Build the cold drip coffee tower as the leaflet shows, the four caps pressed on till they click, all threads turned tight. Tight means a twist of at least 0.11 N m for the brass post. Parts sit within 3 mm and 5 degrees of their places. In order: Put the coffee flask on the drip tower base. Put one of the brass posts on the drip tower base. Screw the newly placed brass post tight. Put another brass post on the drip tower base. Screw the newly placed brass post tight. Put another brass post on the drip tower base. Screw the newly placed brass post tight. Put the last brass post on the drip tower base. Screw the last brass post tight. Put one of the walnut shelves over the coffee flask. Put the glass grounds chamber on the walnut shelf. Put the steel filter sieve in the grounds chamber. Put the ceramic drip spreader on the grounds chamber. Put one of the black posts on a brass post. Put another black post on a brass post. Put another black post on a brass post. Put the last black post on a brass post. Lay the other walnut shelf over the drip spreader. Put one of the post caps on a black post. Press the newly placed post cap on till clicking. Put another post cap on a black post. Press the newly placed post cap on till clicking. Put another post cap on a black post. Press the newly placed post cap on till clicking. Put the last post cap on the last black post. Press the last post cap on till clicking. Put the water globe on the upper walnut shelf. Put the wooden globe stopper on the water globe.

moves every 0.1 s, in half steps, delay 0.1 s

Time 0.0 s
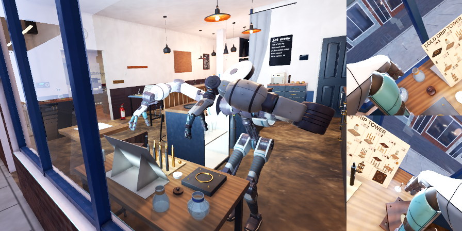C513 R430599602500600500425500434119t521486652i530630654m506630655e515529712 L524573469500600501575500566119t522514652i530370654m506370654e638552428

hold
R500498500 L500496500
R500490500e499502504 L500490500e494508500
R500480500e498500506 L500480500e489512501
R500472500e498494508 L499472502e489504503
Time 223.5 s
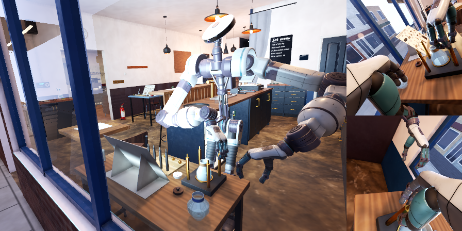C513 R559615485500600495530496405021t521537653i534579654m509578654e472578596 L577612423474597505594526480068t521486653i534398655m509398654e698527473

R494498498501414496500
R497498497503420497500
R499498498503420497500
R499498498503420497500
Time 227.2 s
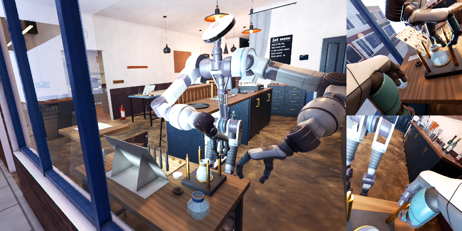C513 R558615485502600502593497537005t521545653i534571654m509569653e474555562 L576613423474597505594526480068t521486653i534398655m509398654e698527473

R501504504497596497500
R501504504496586499500
R503504503496582499500
R503504503496580499500
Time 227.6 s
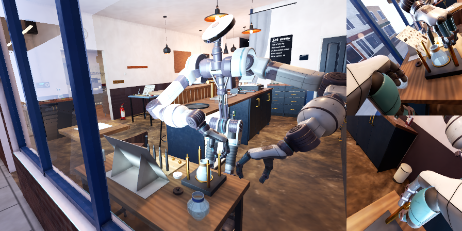C513 R557615485503600499591497459005t520545653i534571655m509569653e463563585 L576613423474597505594526480068t521486653i534398655m509398654e698527473

R503504503496580499500
R504504501498580499500
R504504501498584499500e561586550
R504504501498592501500
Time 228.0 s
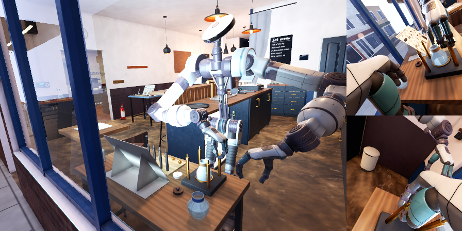C513 R558615485503600498558496419005t520544653i534571654m509569653e467572594 L576613423474597505594526480068t521486653i534398655m509398654e698527473

R504504499497586503500
R504504499497552503500t504518494m500496498
hold
hold
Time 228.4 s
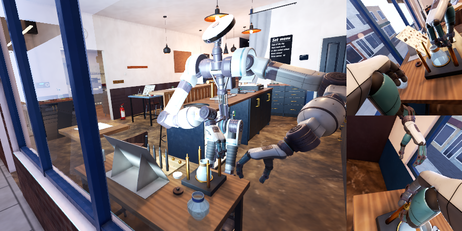C513 R558615486501600496506496400005t520544653i534571654m509569653e482588600 L577612423474597505594526480068t521486653i534398655m509398654e698527473

R502502499499500502500
hold
hold
Rt503512497i499494498m500498499
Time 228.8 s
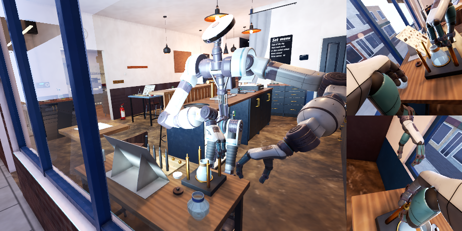C513 R558615486501600495505495400005t520544653i534571654m509569653e483588600 L576613423475597505595526480068t521486653i534398655m509398654e698527473

Rt501503500i500499500m500499500
Rt500499500i500501500m500501500
hold
R502504499i500501500m500501500
Rt500500499i500501500m500502500
Rt500497500i500504500m500505500
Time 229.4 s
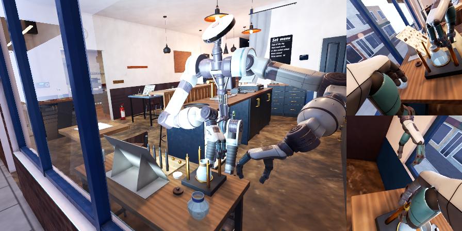C513 R558615485500600495505495400009t520541653i534573655m509570653e483588600 L576613423475597505594526480068t521486653i534398655m509398654e698527473

Rt501495500i500506500m500508501
Rt502494500m500508501
Rt501498500m500504501
R500500500500488500500
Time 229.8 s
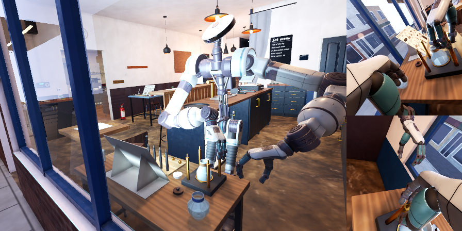C513 R558615485500600495505495400021t521536653i534578655m509578654e483589600 L576613423474597505594526480068t521486653i534398655m509398654e698527473

R500498500500450500500
R498496499500416500500i499500500
R492496498501408498500
R494498498503412497500
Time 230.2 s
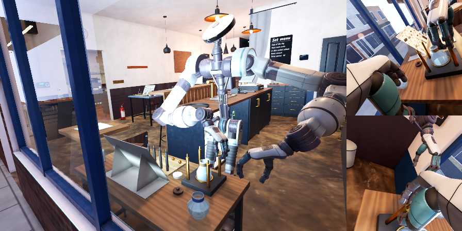C513 R558615485500600495546496412021t521537653i534579655m509579654e473580597 L576612423474597505594526480068t521486653i534398655m509398654e698527473

R497498497503416497500
R499498496501418496500
R499498498503420497500
R499500498502418499500
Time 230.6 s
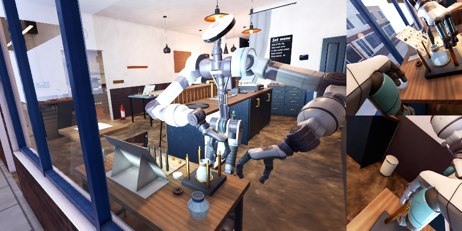C513 R558615485503600497593496462021t521537653i533579655m509579654e462560583 L576613423475597505595526480068t521486653i534398655m509398654e698527473

R499500498502412499500
R501500498504406499500
R503498497504396501500
R503498497502388501500
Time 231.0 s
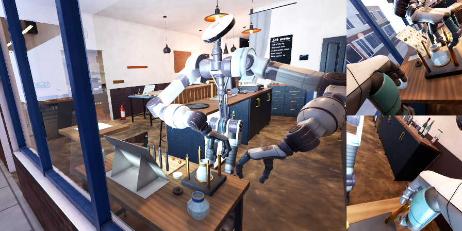C513 R557615485505600500598496522021t521537653i533579655m509579654e468556570 L576613423475597505595526480068t521486653i534398655m509398654e698527473

R505500497504384501500
R505500497503384503500e585448395
R505498497501384504500
R502496499501384504500e576444421
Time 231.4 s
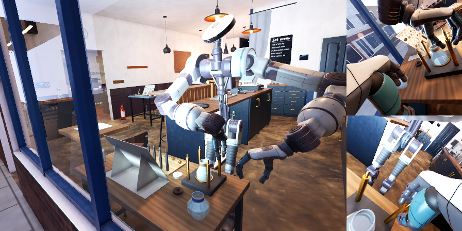C513 R558615485503600503537496593021t521537653i533579655m509579654e487545544 L576613422475597505595526480068t521486653i534398655m509398654e698527473

R504498501501384504500
R502498501501386504500i500499500e552446446
R502500501501422504500t501503500i500495500m500496500
R500498500501468504500t501504500
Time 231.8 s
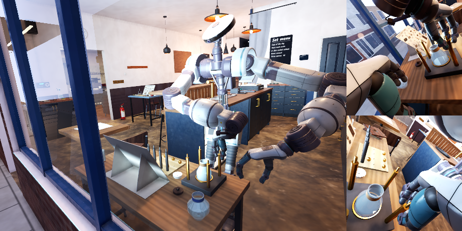C513 R558615485500600504467496594020t521537653i533578655m509579654e496537535 L576613423475597505595526480068t521486653i534398655m509398654e698527473

Ri500495500m500496500
Rt500503500i500499499m500496500
R500500500t500503500m500496500
Ri500501500m500495500
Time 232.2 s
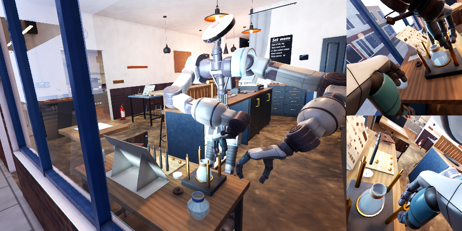C513 R558615485499600504461495592011t522541653i533574654m509573654e498535533 L576613423475597505595526480068t521486653i534398655m509398654e698527473

Rt500499500m501500500
Rt500505499i500498500m500498499
Rt501512496i499494498m499495497
R500500500500504500500
R500502500500540500500t501511497i499494498m500494498
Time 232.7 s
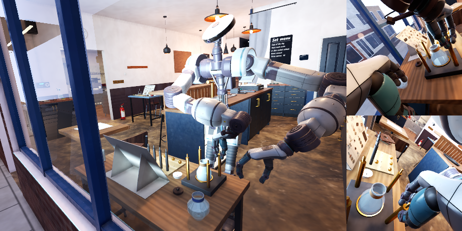C513 R558615485498600504461495592008t522543653i533573654m509571654e498535533 L576613423475597505594526480068t521486653i534398655m509398654e698527473

R498504499500584500500
R496504501500608500500t501511497i499493498e453548549
R495504503501616498500t501513496i499493498
R495504503499616498500t502515495i498492498m499495498e425548577
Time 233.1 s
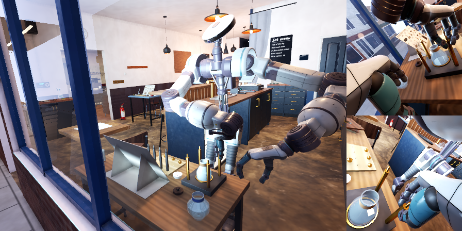C513 R558615484500600504512496599006t521544652i534573654m509569653e493542539 L576613423474597505594526480068t521486653i534398655m509398654e698527473

R497504503499616498500t502516494i498492497
R497504503499616498500e416548601
R499504504499616496500t503516495
R499504504499610496500e426538608
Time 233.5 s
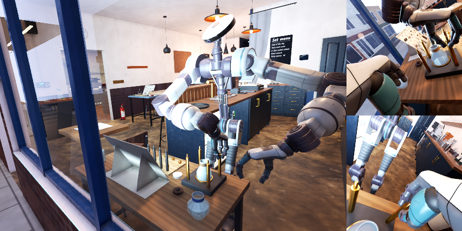C513 R558615485502600503584497554005t520544652i533572654m508568653e477551557 L576613423474597505594526480068t521486653i534398655m509398654e698527473

R499504504497602497500
R501504502497594497500
R501502502497586497500
R503502503497580497500
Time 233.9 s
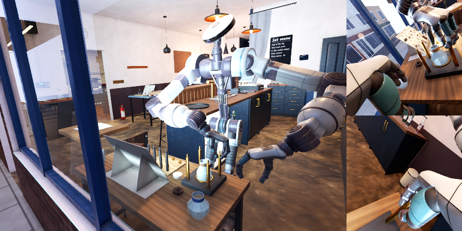C513 R557615485503600500596497472005t521545652i533572654m508568653e462559581 L576613423474597505594526480068t521486653i534398655m509398654e698527473

R503504503496578499500
R503504503496578499500
R504502501498578499500
R506504502498584501500
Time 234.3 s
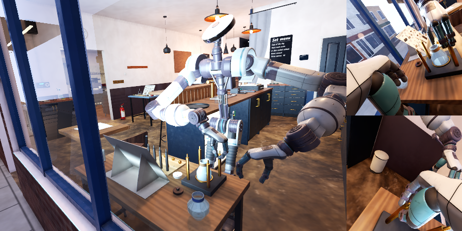C513 R557615485503600498570496428005t521545652i533572654m508568653e463566590 L576612423474597505594526480068t521486653i534398655m509398654e698527473

R506504500498592501500
R504502499498586501500t502510497i499495499m500497499
R504502499497552503500t501502500i500499500m500499500
Rt500499500i500501500m500501500
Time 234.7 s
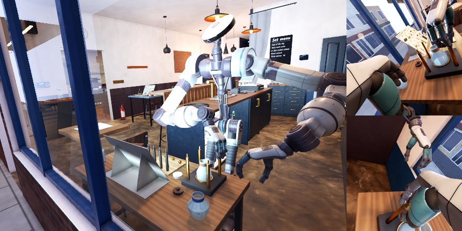C513 R558615486502600497513496401005t521545652i533572654m508569654e477583598 L576613423475597505594526480068t521486653i534398655m509398654e698527473

hold
Rt501500500i500501500m500501500
Rt501500500i500502500m500502500
Rt501497500i500504500m500505500
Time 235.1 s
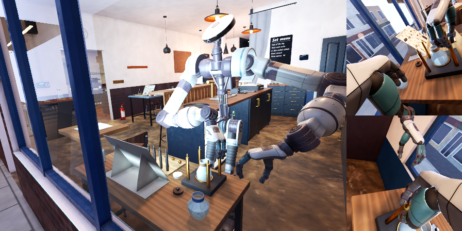C513 R558615485500600495505495400009t520542653i534574654m508569653e480586598 L576613423475597505595526480068t521486653i534398655m509398654e698527473

Rt501497499m500506500
Rt500497499i500502500m500505500
Rt500499500m500504500
R500500500500488500500t500499501m500503501
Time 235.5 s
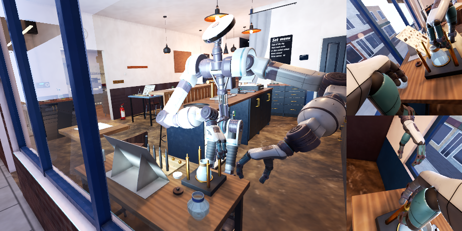C513 R558615485500600495506495400016t521539652i534577654m508575653e480586598 L576613423474597505594526480068t521486653i534398655m509398654e698527473

R500498500500450500500i500501500m501502501
R496496499500416500500t500499501
R493496496501410498500
R495498496501416496500m500501500
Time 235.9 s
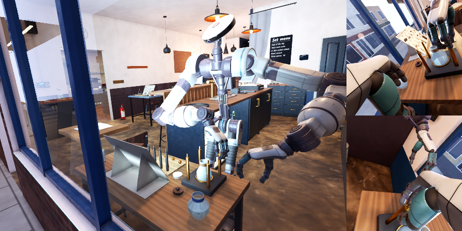C513 R558615486500600495539496408019t521538653i534578654m509578654e470577596 L577612423474597505594526480068t521486653i534398655m509398654e698527473

R499498498503418497500
R499496498503420497500
R499498498503422497500
R499500498502422499500
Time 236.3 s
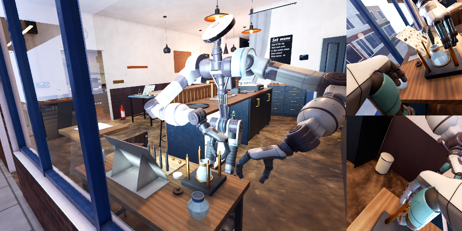C513 R558615485503600497585496448020t521537654i534578654m509579654e460559585 L576613423475597505595526480068t521486653i534398655m509398654e698527473

R499498496502416499500
R499498496502410499500
R501498496502402501500
R503500497502392501500
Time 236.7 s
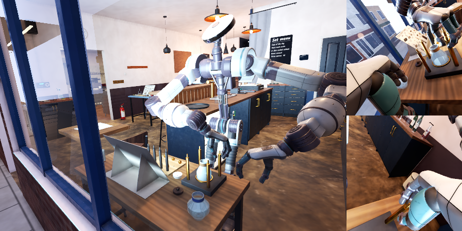C513 R557615485505600500599495516020t521537654i534578654m509579654e469552566 L576613423475597505595526480068t521486653i534398655m509398654e698527473

R505498497504386501500
R505498497503384503500e588454394
R505498497501384504500
R505498497501382504500e583448417
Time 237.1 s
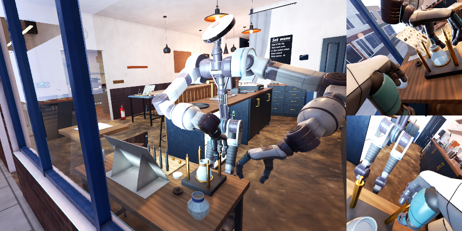C513 R558615485504600503553496585020t521537654i534578654m509579654e485544545 L576613422475597505595526480068t521486653i534398655m509398654e698527473

R504498499501382504500
R504496501501384504500
R504498501501410504500t501505499i500498500m500497500e543486472
R500498500501456504500t501506499i500497500m500495500
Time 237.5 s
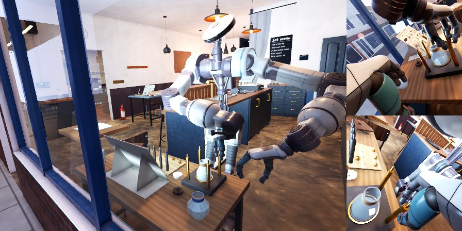C513 R558615485501600504480496598020t521537654i534578654m509579654e495537535 L576613422475597505594526480068t521486653i534398655m509398654e698527473

R500500500501488504500t500506500i500497501
R498500499i500497500m500495500
Rt500498500i500495500m500495500
Ri500495500m500495500
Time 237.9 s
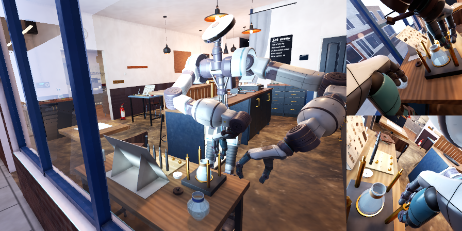C513 R558615485498600504461495592010t521542654i534574655m509573654e498537534 L576613423475597505595526480068t521486653i534398655m509398654e698527473

Ri500495500m500499500
Rt501508499i499498499m500498499
Rt501516496i499496497m499495497
Rt502518495i498494497m499493496
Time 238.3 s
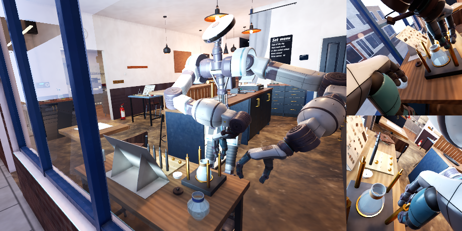C513 R558615485498600504461495592009t521541653i534571655m509571655e498537534 L576612423474597505594526480068t521486653i534398655m509398654e698527473

R500502500500526500500t501513496i499495498m500495497
R498502499500572500500i499494498m500495498
R496504501499604498500i499493498m500495498
R495504503499614498500t502514496i498492498m499493498e439542554
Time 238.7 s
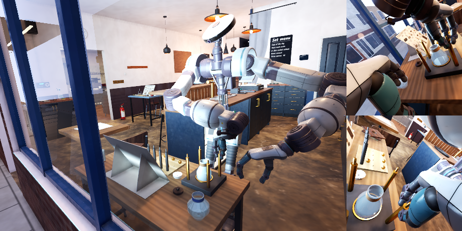C513 R558615484498600505485495599006t521544653i534572654m509570654e497541537 L577613422474597505594526480068t521486653i534398655m509398654e698527473

R497504503501616498500t502516495i498491497m499493497e426532565
R498504501501616498500t502518494
R497504503499616498500e419550598
R497504503499616498500
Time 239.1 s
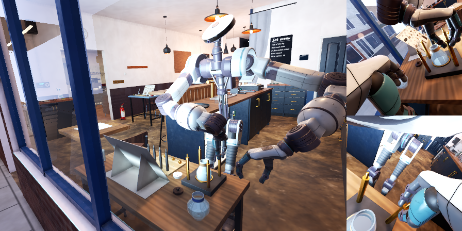C513 R558615485501600504573497568005t521544653i534571654m508568653e479552555 L576613422474597505594526480068t521486653i534398655m509398654e698527473

R499504504497612495500e425544612
R499502504497604495500
R501502504497598497500
R501502502497590497500
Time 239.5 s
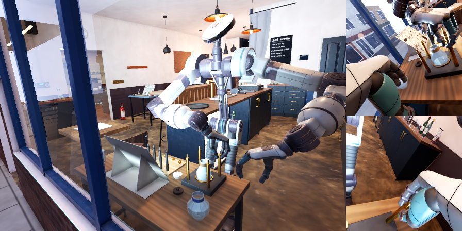C513 R557615485503600501600497503005t521544653i534572654m508569653e468558572 L576613423474597505594526480068t521486653i534398655m509398654e698527473

R501502502497582497500
R503502503497580497500
R504502501496580499500
R504502501496580501500
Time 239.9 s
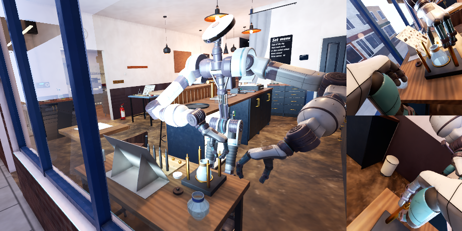C513 R557615485504600499577496436005t521545653i534572654m508569653e464567590 L576612423474597505594526480068t521486653i534398655m509398654e698527473

R504502501498582501500
R506504500498590501500
R504502499498592501500
R504502499497560503500
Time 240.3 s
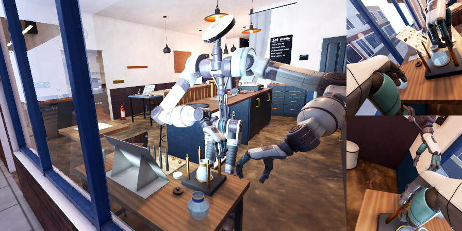C513 R558615486502600497531496405005t521544653i534571654m508568653e473580597 L576612423474597505594526480068t521486653i534398655m509398654e698527473

R503502497497522503500
hold
hold
Rt502513496i499494498m500496499
